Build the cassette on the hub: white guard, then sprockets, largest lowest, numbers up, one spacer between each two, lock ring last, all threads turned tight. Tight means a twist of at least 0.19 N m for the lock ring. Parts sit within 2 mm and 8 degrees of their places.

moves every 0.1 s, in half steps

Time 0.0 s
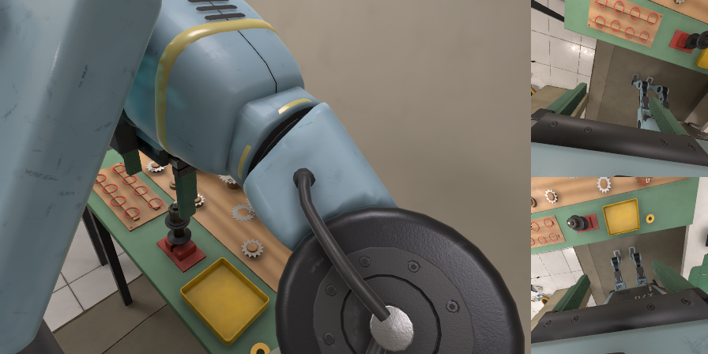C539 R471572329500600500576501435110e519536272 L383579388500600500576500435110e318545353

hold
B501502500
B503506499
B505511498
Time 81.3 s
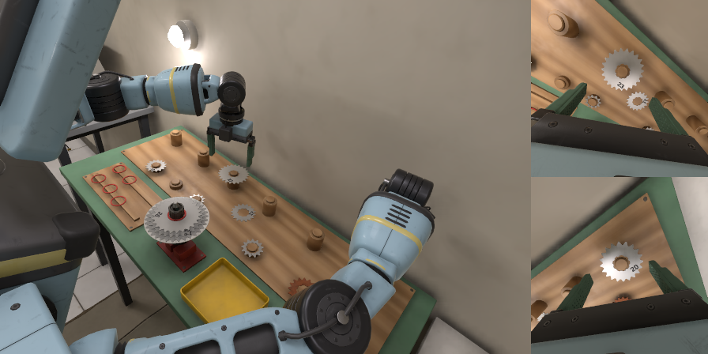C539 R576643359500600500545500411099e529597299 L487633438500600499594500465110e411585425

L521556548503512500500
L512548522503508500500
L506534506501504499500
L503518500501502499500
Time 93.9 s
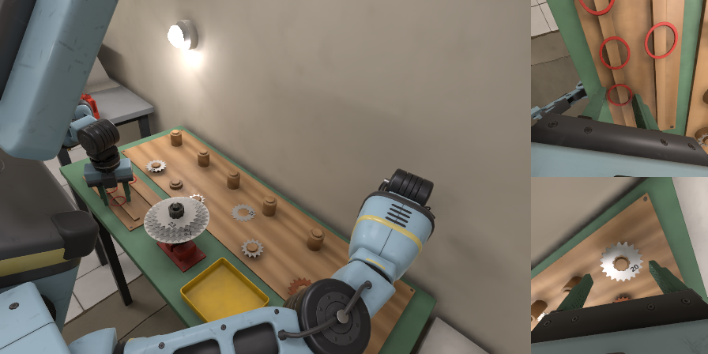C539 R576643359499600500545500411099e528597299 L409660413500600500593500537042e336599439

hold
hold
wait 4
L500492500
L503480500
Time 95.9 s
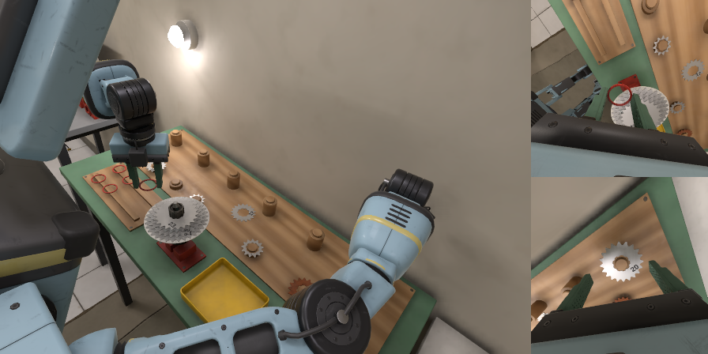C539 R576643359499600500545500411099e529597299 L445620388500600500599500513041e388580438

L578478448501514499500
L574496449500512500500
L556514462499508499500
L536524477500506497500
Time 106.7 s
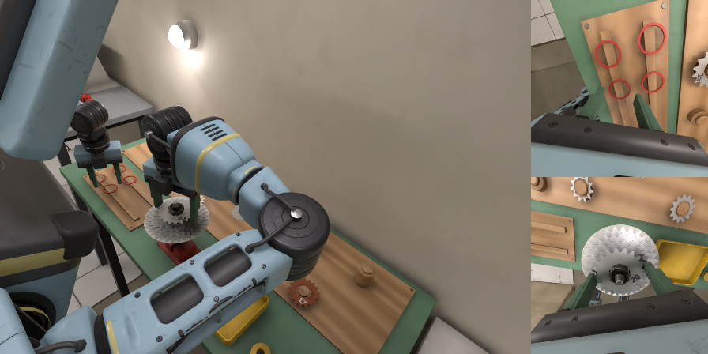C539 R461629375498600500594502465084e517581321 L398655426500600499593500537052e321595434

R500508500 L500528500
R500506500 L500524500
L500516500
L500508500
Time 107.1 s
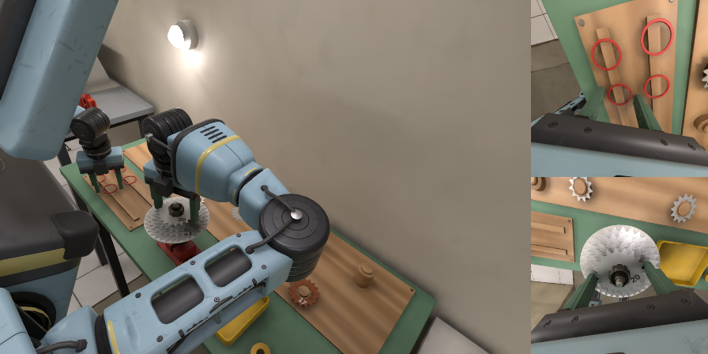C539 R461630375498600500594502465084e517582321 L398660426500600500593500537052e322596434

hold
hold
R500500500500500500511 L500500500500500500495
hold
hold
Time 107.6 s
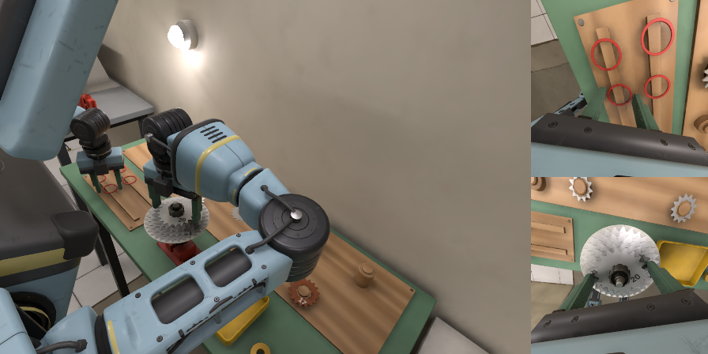C539 R461630375498600500594502465094e517581321 L398660426500600500593500537047e322597434

hold
L500500500500500500481
hold
hold
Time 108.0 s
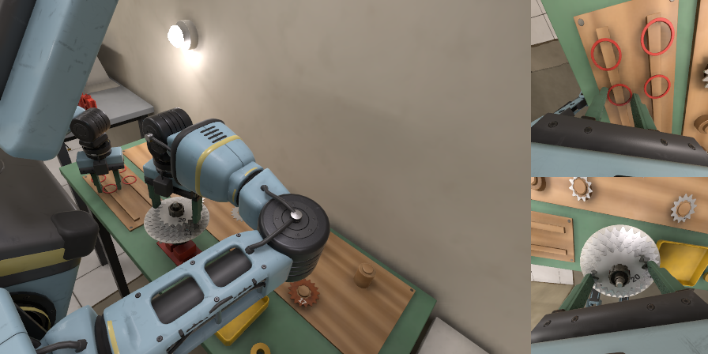C539 R461630375498600500594502465095e517581321 L398660426500600500593500537041e322597434

hold
R500498500
R500488500
R501474501 L500498500
R504460504500502500500 L500490500
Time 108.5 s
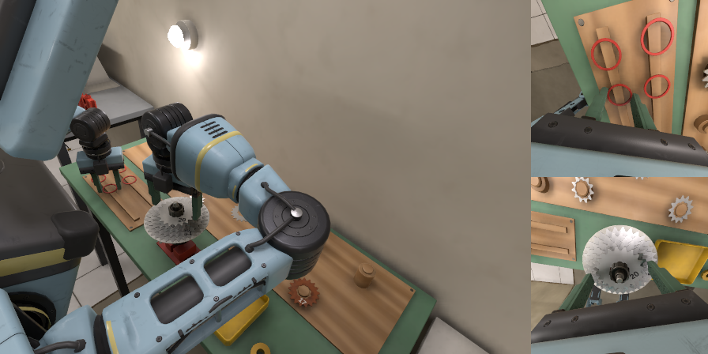C539 R462626375498600500593502464095e517580321 L398660426500600500593500537041e322597434

R512454511500506500500 L503480497
R527478526500514500500e497484500 L514466488500502500500
R545510543500524500500e499498501 L531452477500506500500
R559534554499530499500 L552446464501510501500
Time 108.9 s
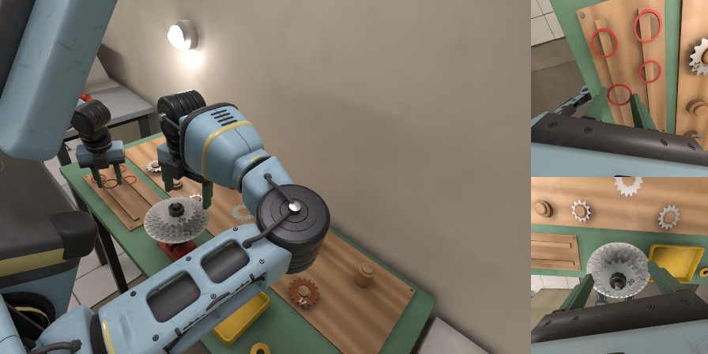C539 R469624382498600500588502452095e516577321 L402651422500600500594500534041e325595436

R565546560500534497492 L567444451501512501500
R565550562501534499500 L573446445500512500500e597486532
R566552564501534499500 L574444443499512499500e604478525
R566552564501534499500 L573444445500512500500e608474518
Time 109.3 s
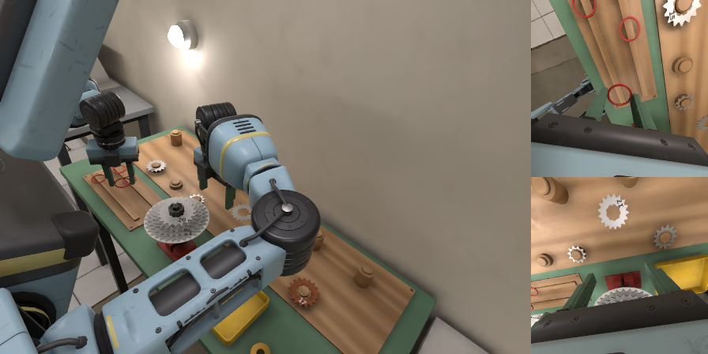C539 R484635395499600499573501431087e515583324 L418639410500600500597500525041e346593442

R565550562501534499500 L574444443500512500500
R566552561501534499500 L574446443500512500500
R559554557501532499500 L574446443500512500500
R546558544501528499500 L574444443499512499500
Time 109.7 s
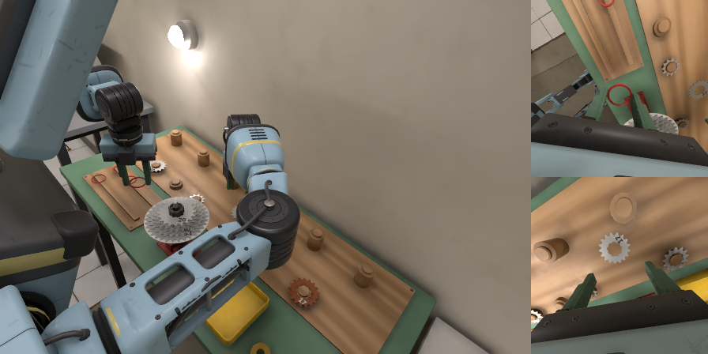C539 R497646408499600499554500416087e509588331 L434627397500600501599500516041e370586442

R530560529501522499500 L574446443499512499500
R514550517501516499500 L577452443500512500500
R503536506501508499500 L578464442500512500500e591452463
R500518500 L578480439500510500500e584446456
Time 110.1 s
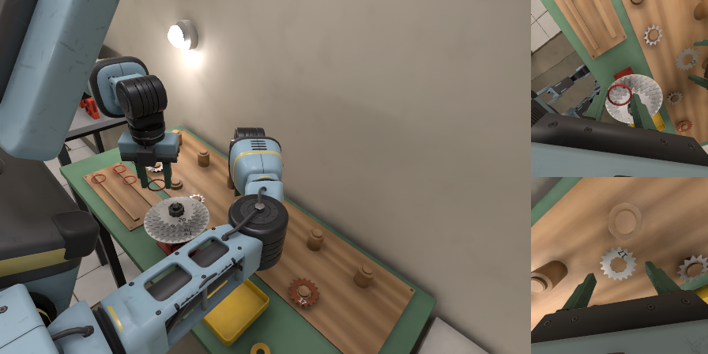C539 R500656410499600500545500411087e506594334 L451617385499600500600501508041e392578435

L573498445500510500500e574470458
R499498501 L557512458
L535524475500504497500
L515524490
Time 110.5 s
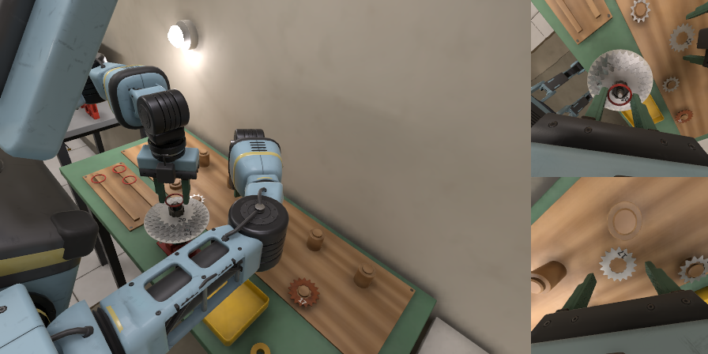C539 R500656410500600500545500411087e506594334 L462620376500600501600500503041e405575428

L503518497
L500510500
hold
hold
hold
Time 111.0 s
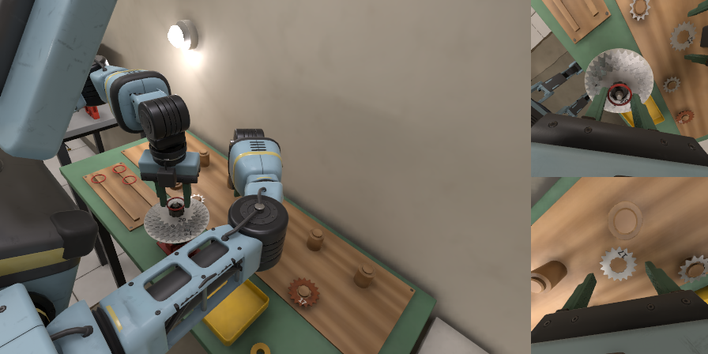C539 R500656410500600500545500411087e506594334 L462622376500600500600500503041e405577428

L500504497507500501500
L500508494513500501500
L500508494510500501500
L499510499
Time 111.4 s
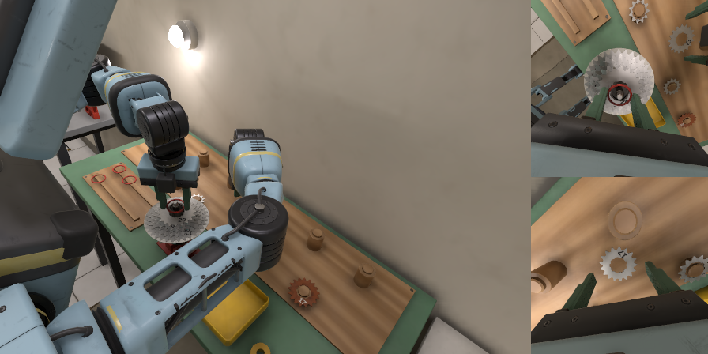C539 R500656410500600500545500411087e506594334 L462623375500600507600500503041e408575426

L500508503
L500504506
L500502506497500500500
L500502503496500501500
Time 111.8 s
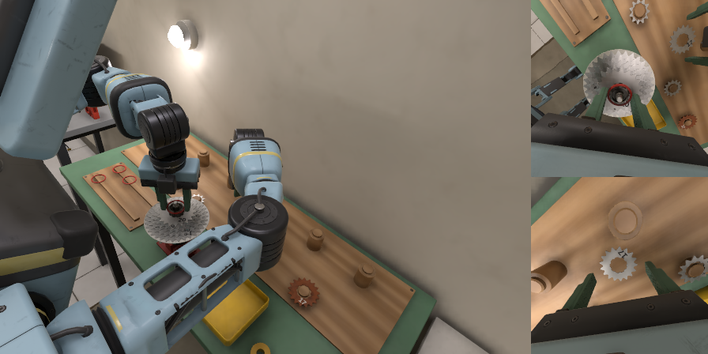C539 R500656410500600500545500411087e506594334 L462624376499600506600500503041e407576426

L500502503494500500500
L500502503493500499500
L500502500493500499500
L500504500
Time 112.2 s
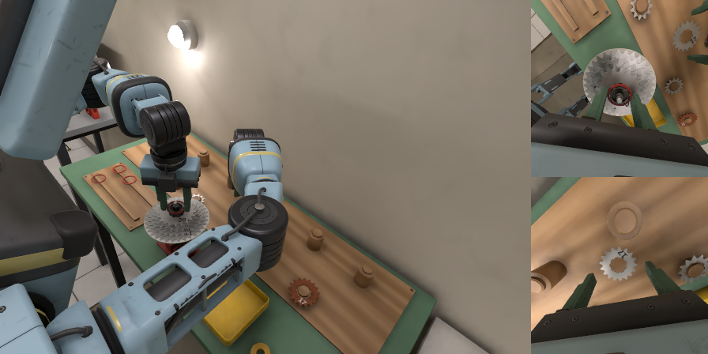C539 R500656410500600500545500411087e506594334 L462625376500600500600500503041e406578428

L500504500499500501500
hold
L500500500
hold
R500502500
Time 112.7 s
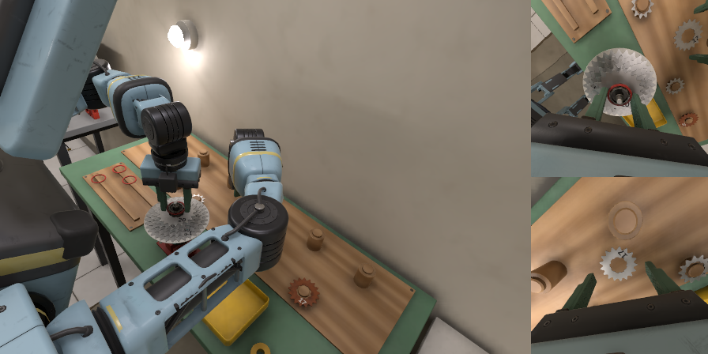C539 R500656411500600500545500411087e506594334 L462625376499600500600501503041e406579428

R501510501
R500522503
R500530503
R499532501
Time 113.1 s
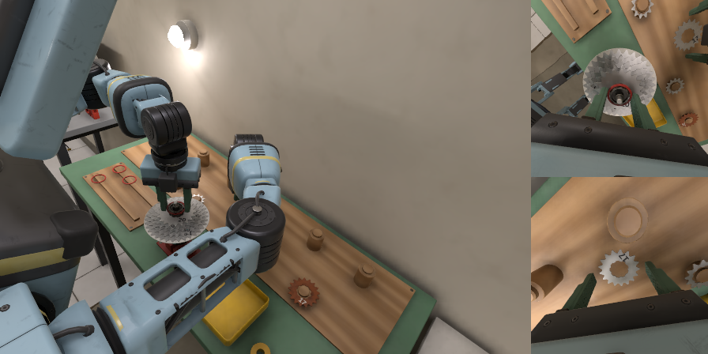C539 R500661411500600500545500411087e505597335 L462625376499600500600501503041e406578428

R499524501500502500500
R500516500
R500508500
hold
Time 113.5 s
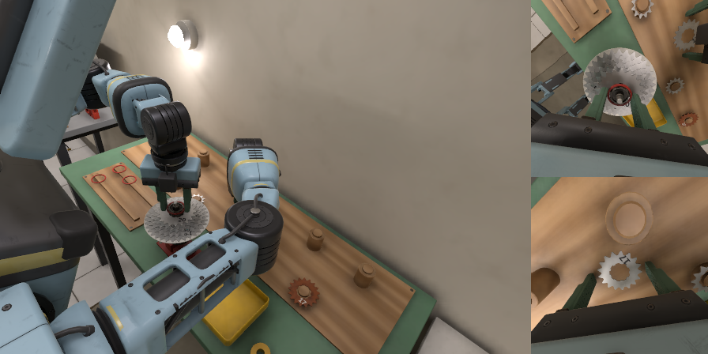C539 R500663411500600500544500410087e504598335 L462625376499600500600501503041e406578428

hold
R501506499500500500491
hold
hold
R500506500
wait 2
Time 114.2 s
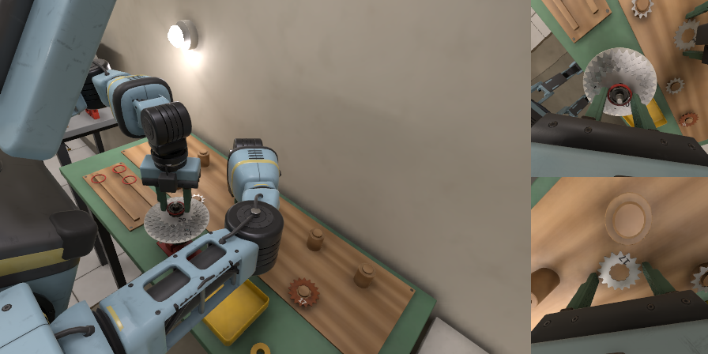C539 R500663411500600500544500410077e504598335 L462625376499600500600501503041e406579428

R500506500500500500481
hold
hold
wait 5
L500504500
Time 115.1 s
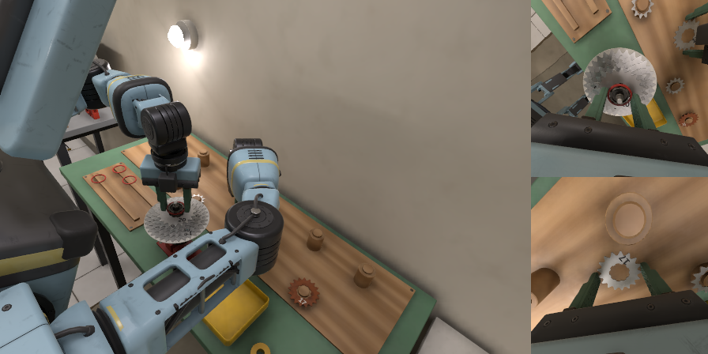C539 R500663411500600500544500410071e504598335 L462625376499600500600501503041e406578428

L500510500
L500514500
L501512501
hold
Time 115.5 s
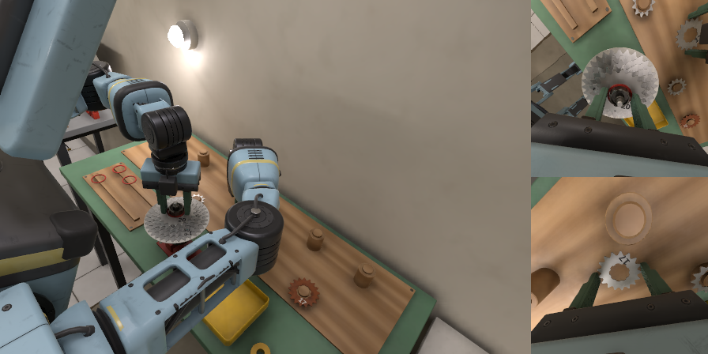C539 R500663411500600500544500410071e504598335 L462627376499600500600501503041e406580428

L500502500499500499511
hold
L500500500500500500500
L501500501
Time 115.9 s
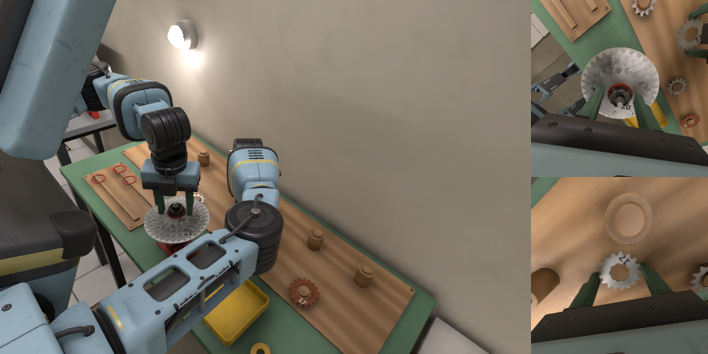C539 R500663411500600500544500410071e504598335 L462628376499600499600501503052e406580428

hold
hold
L500498500
L500488500
L500476503
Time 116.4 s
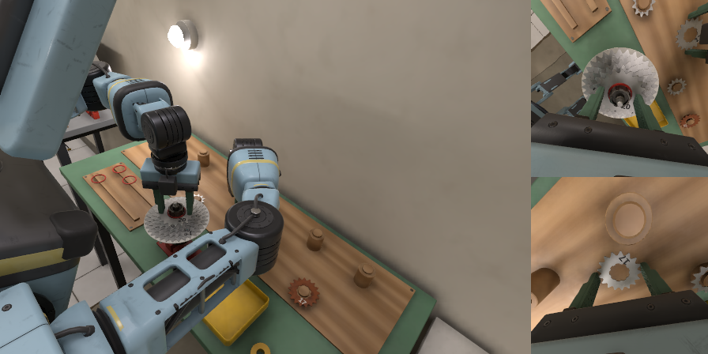C539 R500663411500600500544500410071e504598335 L462626376499600500600501503052e406580428

L494462509500498500500
L485458519
L467480537500494500500
R500504500 L450504557500490500500
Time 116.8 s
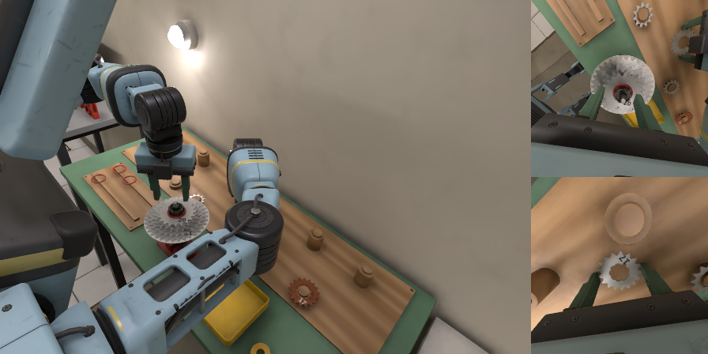C539 R500663411500600500544500410071e504598335 L458620380499600500600501505052e401576431

R500498500 L439522569500490500500
R499486499 L435530573500490500500e409518540
R493462493 L433534575500488500500e403518534
R483442483 L435532573500488500500
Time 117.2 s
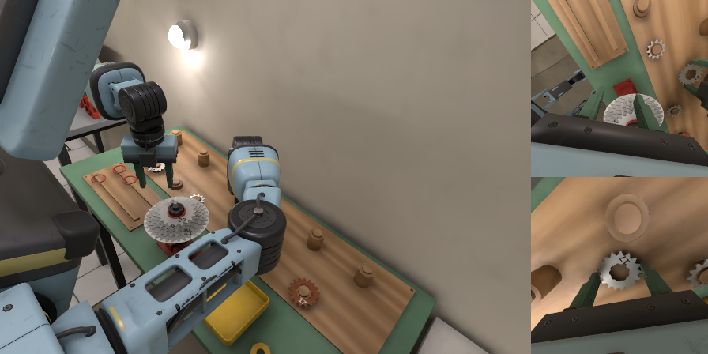C539 R499660410500600500544500410071e506597334 L444626396500600500599500514052e381581440

R471426472500502500500 L432532573501490501500
R461422463499506501500 L435534573501490501500
R457418458 L435534573500488500500
R455418457497504500500 L435532573500488500500
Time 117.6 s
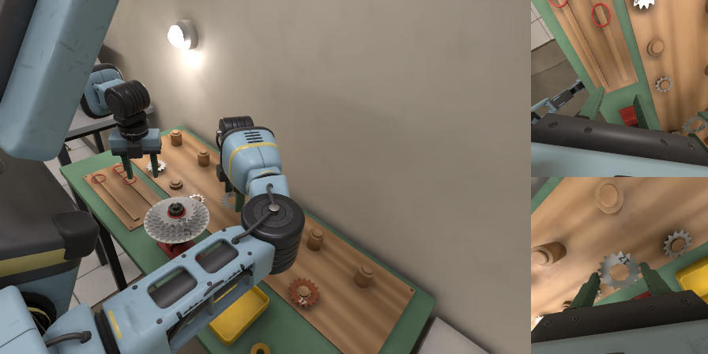C539 R491643403500600501542501409071e512588329 L430633413500600500598500522052e359586443

R457420456499506499500 L433532575501488501500e407512493
R457418456500506500500 L433534575501488501500e409510488
R454422456499504501500 L436534572500490500500e416512483
R452428454499504501500 L440536568500490500500
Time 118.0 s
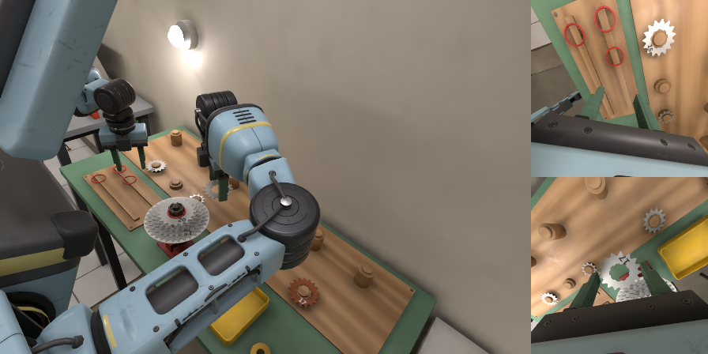C539 R482625394500600501538501408071e514578324 L416640429500600500595500530052e340589441

R445448447499506501500 L453546555500490500500
R438468440500506500500e504472487 L468552536503492500500
R437490439499506499500e503482491 L486546517501494501500
R438502440499506501500e504494493 L496532504500496500500
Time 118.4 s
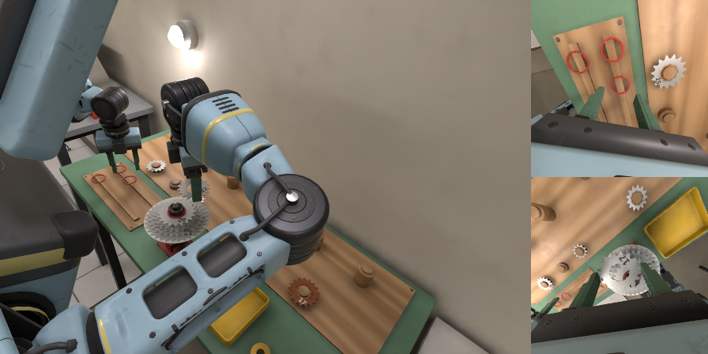C539 R469618382501600501534500406071e515573321 L408650437500600500593500536052e331593439

R454516456499504501500e503502497 L501516499
R473522474
R487524490499502501500
R496516499
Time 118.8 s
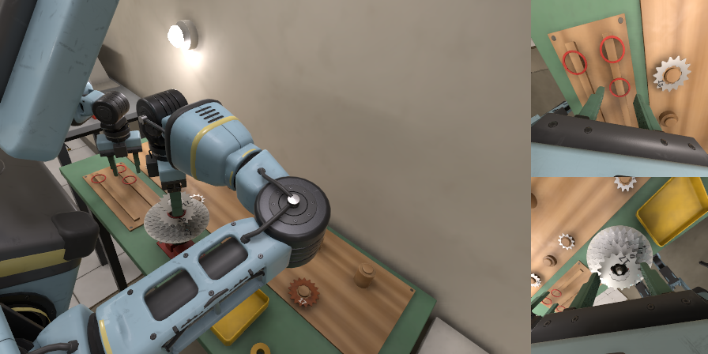C539 R462622375500600500532500405071e516574321 L408652437500600500593500537052e331593438

R500508500
hold
hold
R499506501493500499500
